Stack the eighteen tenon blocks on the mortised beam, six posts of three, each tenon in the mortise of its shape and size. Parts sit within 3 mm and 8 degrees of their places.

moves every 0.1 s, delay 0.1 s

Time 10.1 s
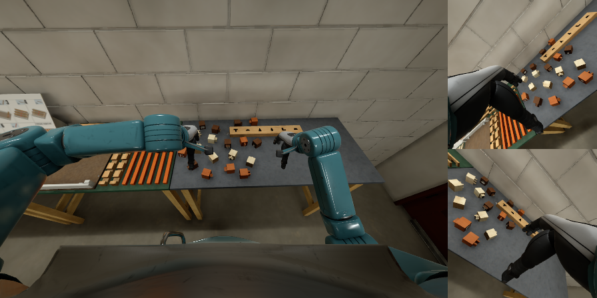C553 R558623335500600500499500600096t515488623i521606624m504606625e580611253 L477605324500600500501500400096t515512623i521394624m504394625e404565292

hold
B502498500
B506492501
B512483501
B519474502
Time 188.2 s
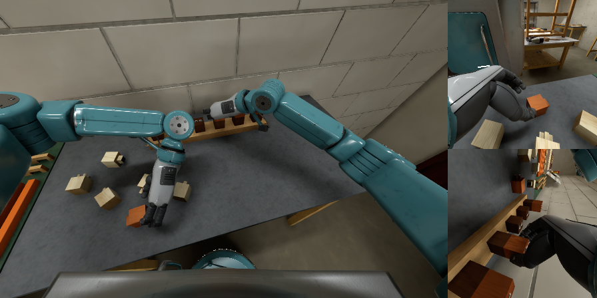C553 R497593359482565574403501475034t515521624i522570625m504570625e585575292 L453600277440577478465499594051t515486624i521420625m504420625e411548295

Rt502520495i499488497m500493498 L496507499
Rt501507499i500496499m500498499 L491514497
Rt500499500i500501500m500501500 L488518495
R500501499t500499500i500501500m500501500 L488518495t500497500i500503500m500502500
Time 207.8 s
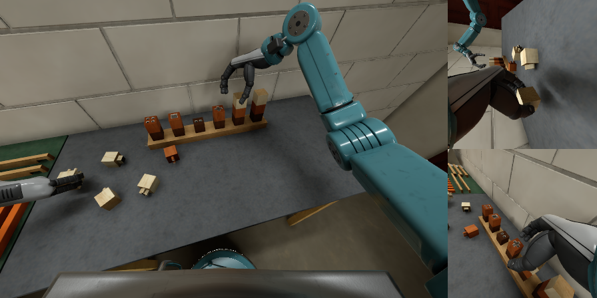C553 R509570353471592474430498571059t515510624i521583625m504584626e574565299 L391602294488576563402500481034t515479624i522430625m504429625e375545194

R483509488504493495500e502498500 L512484514494494499500
R475512482509488492500e496499501 L518479521488488497500
R470514478513482490500 L522477526484482495500e487471539
R467515474517478489500 L525478529481477491500e488476548
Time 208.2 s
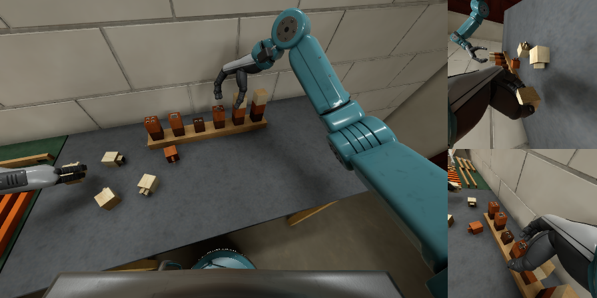C553 R502574348482596480421498561059t515510624i521583625m504584626e572565299 L396596300483584551405500469034t515479624i522430625m504429625e371536205

R466516473519476489500 L526480529479475488500
R466517473521474490500 L524480530479473486500
R466517472522473492500 L523481529480472484500
R467518472523473495500 L522483528482472482500
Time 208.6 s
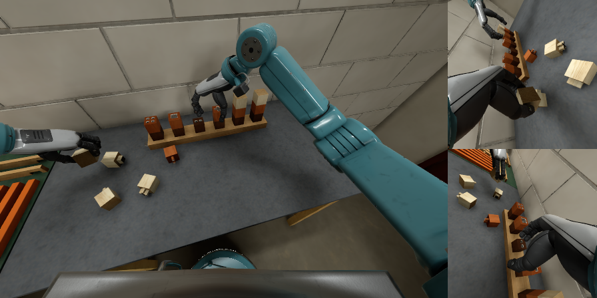C553 R490580338499600501406498533059t515510624i521584625m504584626e567567299 L405589310485596522419500441034t515479624i522430625m504429625e368536221

R468519472524473497500 L521485528484472481500
R468521473525474500500 L520486527486473479500
R468523473524474502500 L519487526487473477500
R467525475522475504500 L519489525490473476500
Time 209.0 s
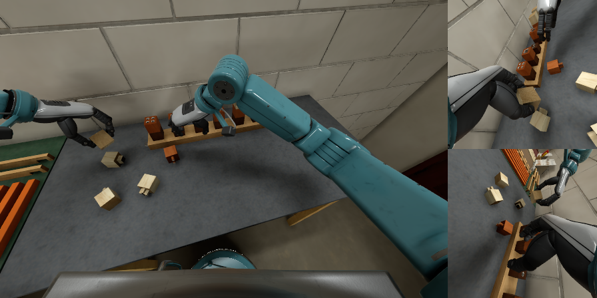C553 R476588328497593536400499494059t515510624i521584625m504584626e564572297 L415582321509599496449501414034t515479624i522430625m504429625e368541238

R467526478520477505500 L520490525493472475500
R473524483515483505500 L521491525495472475500
R480519490508490503500 L521492524497473474500
R489512496503495501500 L523494524500475475500t503474493
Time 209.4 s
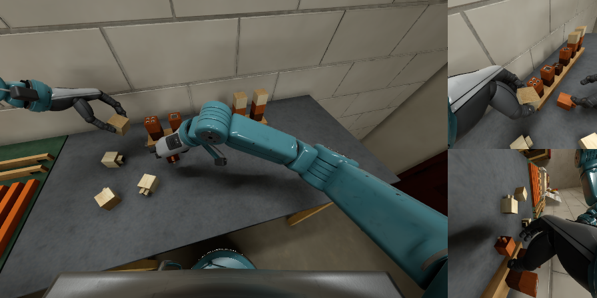C553 R461599319475578558408500460059t515510624i521584625m504584626e561581292 L426577333551586497493501400034t515479624i522430625m504429625e369545245

R496505498 L523496524502476477500
L521500520503482483500
L516504515502489489500
L509506509501494495500
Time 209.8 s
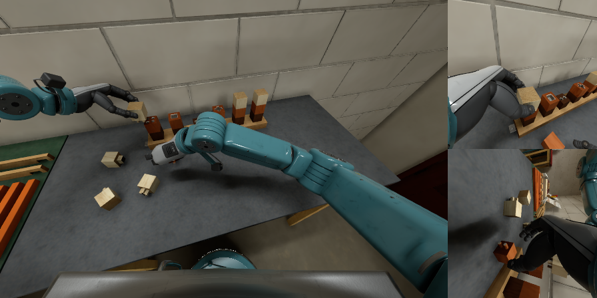C553 R459601318473577558409500458059t515510624i521584625m504584626e561582292 L435575342570569515521501402034t516479624i522430625m504430625e370547247

L503505504
L501504500
hold
hold
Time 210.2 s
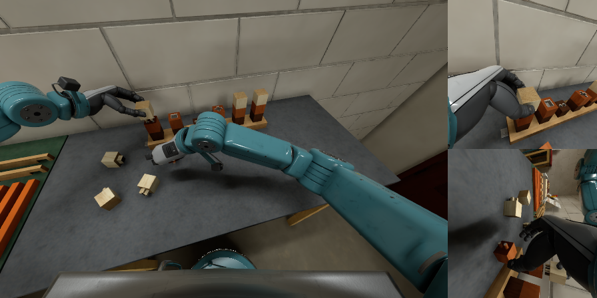C553 R459601318473577558409500458059t515510624i521584625m504584626e561582292 L438577345573566520526500403034t516479624i522430625m504430625e371549249

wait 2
L499501501
L499503502501501499500
L500505501
L500506500
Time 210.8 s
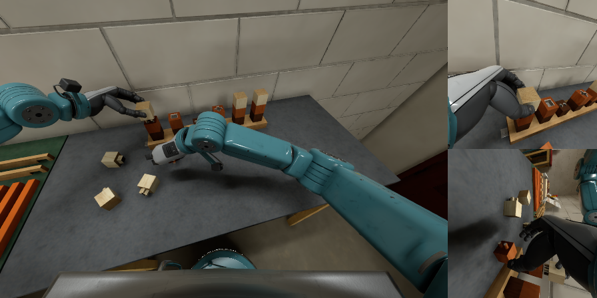C553 R459601318473577558409500458059t515510624i521584625m504584626e561582292 L438578345573566520525501403034t516479624i522430625m504430625e371549249

L500507500
L500507500
L500508500
L500507500
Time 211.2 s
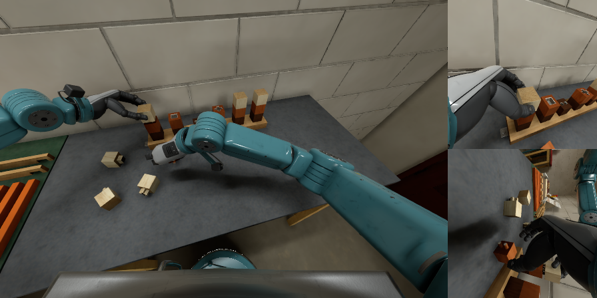C553 R459601318473577558409500458059t515510624i521584625m504584626e561582292 L438581345573565520525501403034t516479624i522430625m504430625e371550249

L500505500
Le500497501
hold
hold
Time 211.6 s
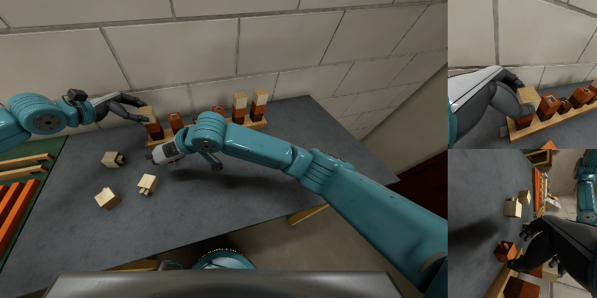C553 R459601318473577558409500458059t515510624i521584625m504584626e561582292 L438582345573565520525501403034t516479624i522430625m504430625e371550249

hold
R498507505t500504500i500497500m500497500 Lt501480495i499513497m501507498
R496514510t500506500i500495500m500495500 L500501500t500493499i500504499m500502499
R494519512i500495500m500495500 Lt500501500i500499500m500499500
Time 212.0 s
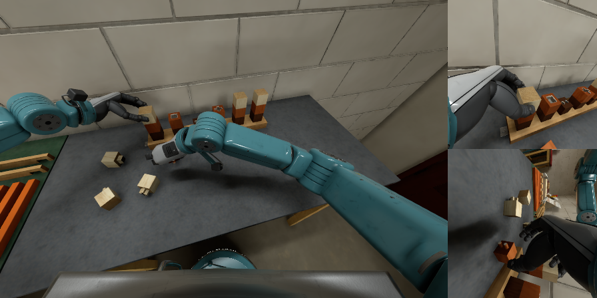C553 R459603320473577558409500458057t515511624i521582625m504583626e560582291 L438582345573565520525501403035t516479624i522430625m504430625e371549249

R494519512t500505500i500495500m500495500 Lt500501500i500499500
R495516510t500504500i500495500m500494500 Lt500502500i500498500m500498500
R497512508501500501500t500504500i500495500m500494500 L499499500t500502500i500498500m500498500
R498507504t500504500i500495500m500494500 L494492498t500505500i500494500m500494500
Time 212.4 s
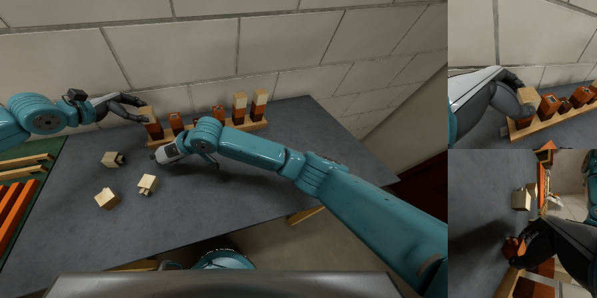C553 R457609324473577558409500458046t515517624i521577625m504577626e558583291 L438582345573565520525501403039t516482624i522428625m504428625e371549249

Rt500504500i500495500m500494500 L487484495500501500500t499505500i500493500m500493500
Rt500504500i500495500m500494500 L483476484499506502500
R500499500t500499500i499500500m500499500 L482473473499512503500t499501500i499497500
R501496500t501510498i500495499m500497498 L487479463499521506500
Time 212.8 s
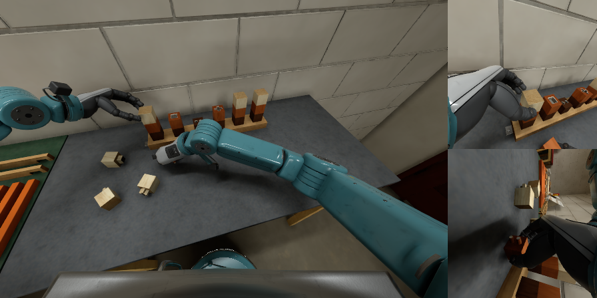C553 R456611325472576559409499458037t515519625i521571625m504571626e558584290 L432575340573567515520501402051t516487624i522421625m504421625e369544242

R500492500t501520495i500489497m500494497 L494489457500530508500t500502500i500498500m500498500
R500487500t502528493i500484496m500491497 L499498455500535509500t500504500i500496500m500496500
R500483500t502525493 L501505456501535508500
R500483500t502526493i499483496m500490497 L503511458502532508500
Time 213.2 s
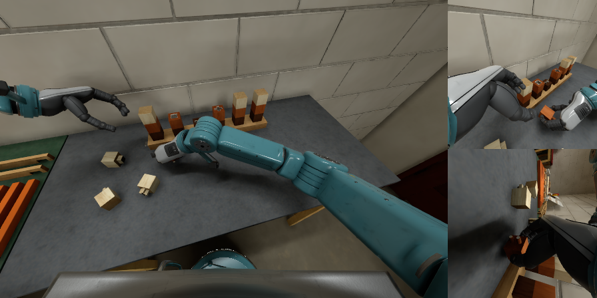C553 R456608325472576559409500458035t515521624i521571625m504571625e558583291 L429572324567574490484501401054t515488624i521419625m504419625e368542237

R500486500 L503516461502528507500
R500492500 L502516470501520505500
L501514480501511502500
L500509490500505501500
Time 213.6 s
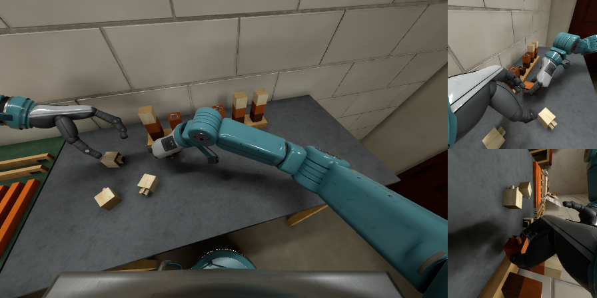C553 R456602325472576559409499458034t515521624i521570625m504570625e558580292 L430577307551580469448500415059t515490624i521417625m504417625e368541235

hold
hold
hold
R504494498499497500500
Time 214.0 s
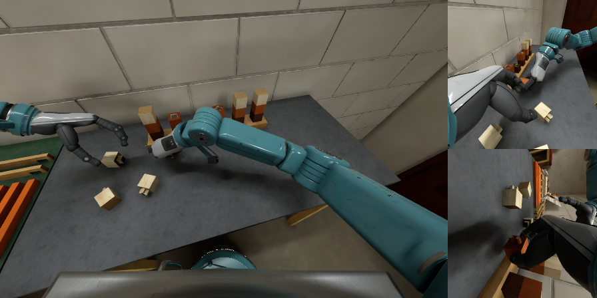C553 R456602325472576559409499458034t515521624i521570625m504570625e558580292 L430579305549581467444500417059t515490624i521417625m504417625e367541234

R510490496499492500500
R516491495500484499500
R520496494499478499500
R523502493499472499500
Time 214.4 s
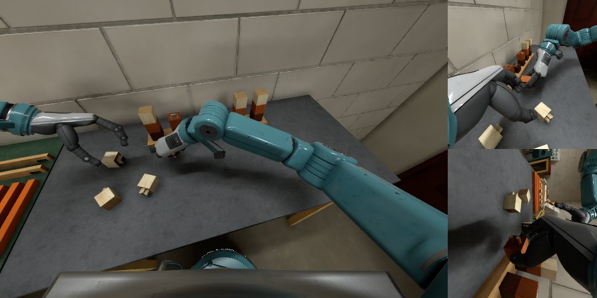C553 R461599323464577553417500444034t515521624i521570625m504570625e564577295 L430579305549581467444500417059t515490624i521417625m504417625e367541234

R524508493499470499500
R523515493499472499500
R520522493499476499500
R513523495499485499500
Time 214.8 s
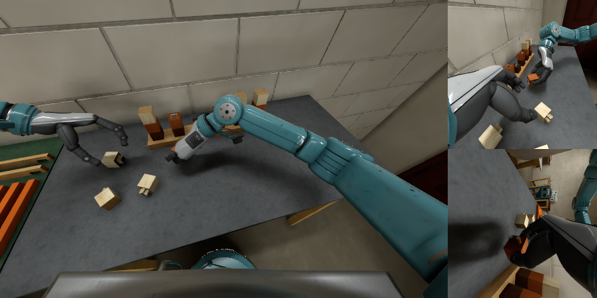C553 R469603320449578536443500418034t515521624i521570625m504570625e568576295 L430579305549581467444500417059t515490624i521417625m504417625e367541234

R506520498
R502514499
R500508500t501526492m501491497
hold
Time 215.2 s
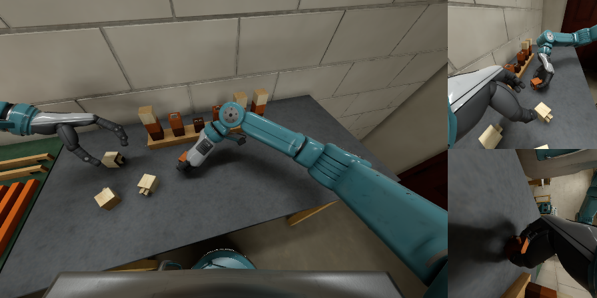C553 R472611318445578528454500411034t515521624i521570625m504570625e568579293 L430579305549581467444500417059t515490624i521417625m504417625e367541234

hold
R500501500500500500500t501520495i500488497m500493498 L508503495499500499500
R500500500t500507499i500496499m500497499 L517506490499499498500
Rt500499500i500501500m500501500 L529510487497499495500
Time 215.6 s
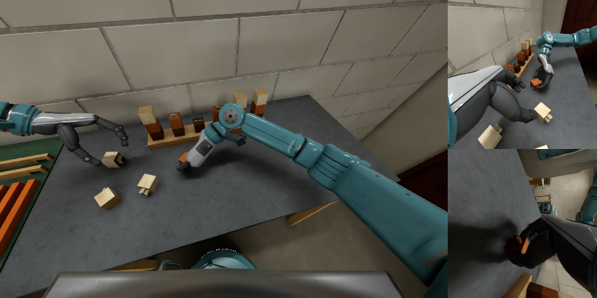C553 R472611318445578528454500411035t515521624i521570625m504570625e568580293 L432580303550580466444500417059t515490624i521417625m504417625e367541234

Rt500499500i500501500m500501500 L539514490494498491500
Rt500499500i500502500m500502500 L546519501491497486500
R501498500t500498500i500502500m500502500 L548522514490497484500
R505491498t500495500i500506500m500506500 L544525528491497485500e514531545
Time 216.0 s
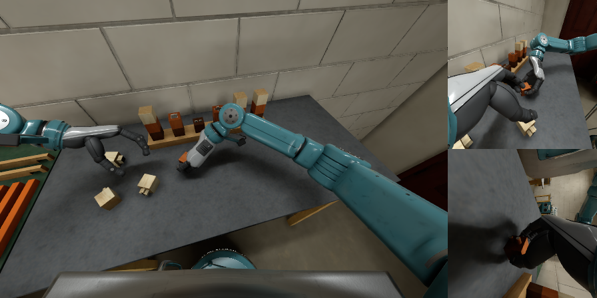C553 R472611318445578529454500411039t515519624i521572625m504572625e568580293 L447585301560571462446500416059t515490624i521417625m504416625e368545238

R512484495500501500500t500494500i500507500m500507500 L537526537492497487500
R525479495499505499500t500496500 L528523537494497490500
R537477497498511497500 L520521533497498494500
R546480501496520494500 L512515524499499497500
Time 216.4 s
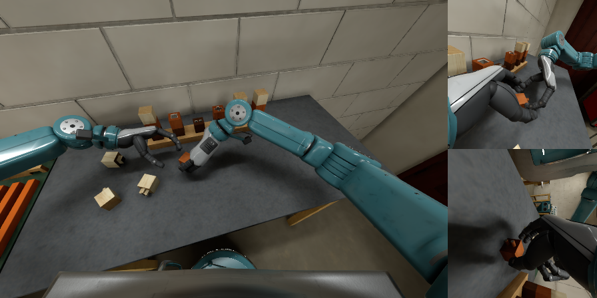C553 R480604316447579531449500414051t515513624i521579625m504579625e579577292 L464596316574551456449499414059t515490624i521417625m504416625e377561259

R548484504493528493500t500498500i500502500m500502500 L507510514
R541489504493528493500t500496500i500504500m500504500 L502505506500499500500
R531493504494523495500 L500502502
R521496503495516497500
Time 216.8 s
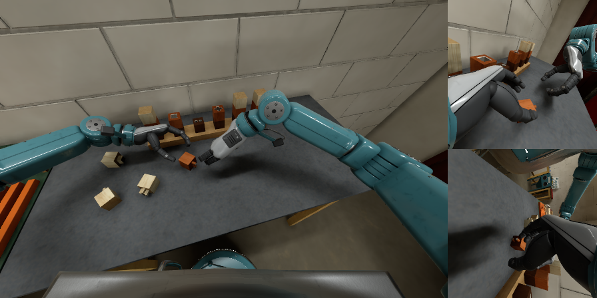C553 R497599318466585539424500435055t515512624i521581626m504581625e592574289 L467599321575550456450500413059t515490624i521417625m504416625e380563262

R514498502496510498500
R507499501498505499500
hold
L500500500
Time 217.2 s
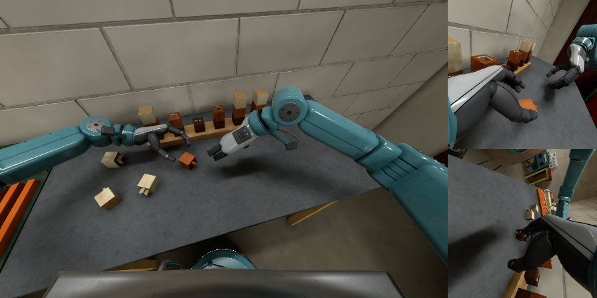C553 R505597319476588540414499449059t515510624i521584625m504584625e598573287 L467600321575550457450500413059t515490624i521417625m504416625e380563262

hold
R501500500 L500501500t500496500i500503500m500503500
R507496501 L502508499t500494500i500505500m500505500
R514492502 L503515498i500505500
R521488503 L505520497500499500500t500495500i500505500m500505500
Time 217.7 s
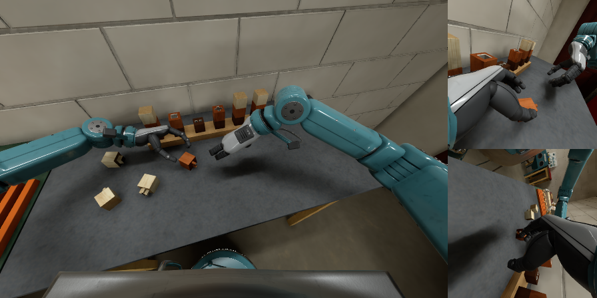C553 R507596319476588540414499449059t515510624i521584625m504584625e600572287 L467603321575550457450500413050t515486624i521421625m504420625e380565262

R525485503e518487494 L505522497t500496500i500505500m500505500
R522486502 L504520497500499500500t500496500i500505500m500505500
R516490502 L503515498t500496500i500505500m500505500
R508495501 L502508499t500496500i500505500m500505500
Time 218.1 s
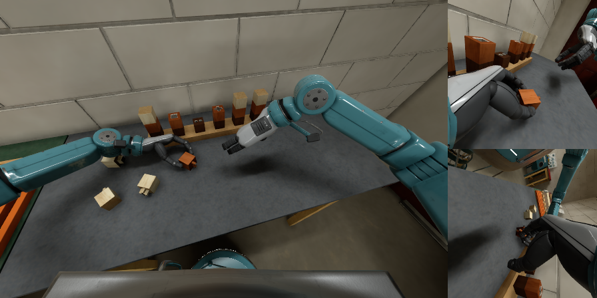C553 R516590320476588540414499449059t515510624i521584625m504584625e607568284 L469611320576550458451500413040t515481624i521426625m504426625e382569262

Lt500496500i500505500m500505500
R501500500 L500501499t500499500i500501500m501500500
L500500499t500490498i500505499m500502499
L500497500t501479495i499511497m500505498
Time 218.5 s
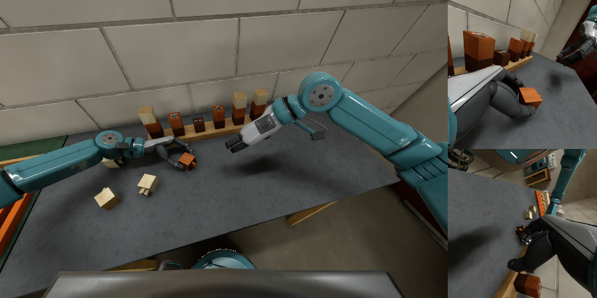C553 R517590320476588540414499449059t515510624i521584625m504584625e607567284 L469611320576550458451500413038t516481625i521428626m504428625e382569262

L500492500t502473492i499516495m500508497
L500486500t502475493
L500483500t502475493i500518496m500510498e496489501
L499484501i500518496e496489501
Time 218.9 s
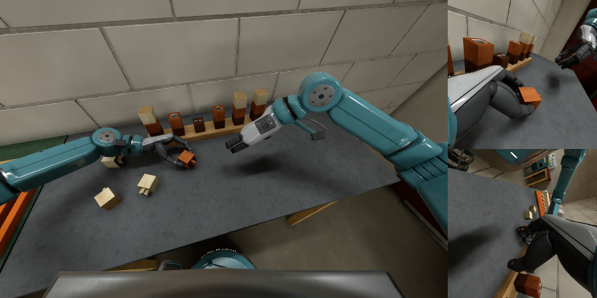C553 R517590320476588540414499449059t515510624i521584625m504584625e607567284 L469607320576550458451500413035t515478624i521429625m504428625e381568262

L500486500e497492500
L500492500t502474493e498496499
hold
hold
